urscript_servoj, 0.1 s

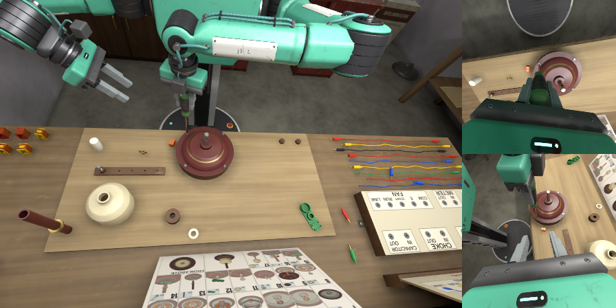R joints 79 76 -63 130 -57 69 -38, 413 -216 260, 0 67 -74, 100 1 1, 44. L joints 108 11 -93 113 106 -83 82, 404 -62 212, 0 -1 -100, 32 95 -1, 29. Torso joints 575. Base. Camera 848 -26 694, -49 16 -86, 6 99 15
servoj([1.3818, 1.3250, -1.1025, 2.2659, -0.9937, 1.2130, -0.6571]) # right
rq_move(152) # right
servoj([1.8926, 0.1929, -1.6289, 1.9706, 1.8555, -1.4475, 1.4266]) # left
rq_move(188) # left
set_torso([0.575])
set_base([0.000, 0.000, 0.0000])

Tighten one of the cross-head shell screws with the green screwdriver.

servoj([1.3826, 1.3239, -1.1024, 2.2663, -0.9943, 1.2132, -0.6555]) # right
servoj([1.8501, 0.1944, -1.5903, 1.9774, 1.8242, -1.4934, 1.0303]) # left
rq_move(255) # left
set_base([0.000, 0.000, -0.0004])
